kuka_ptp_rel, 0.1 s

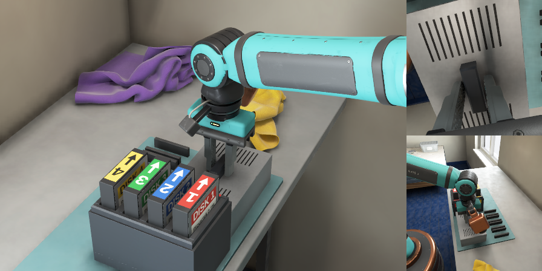R joints 39 -4 112 0 72 72, 478 -341 86, 0 0 -100, 93 -37 0, 26. Camera 420 631 839, 7 -81 -58, -100 -9 0

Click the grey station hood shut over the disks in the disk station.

PTP_REL {A1 0.00, A2 0.01, A3 -0.03, A4 0.01, A5 0.05, A6 0.14}
GRIP(0.0)
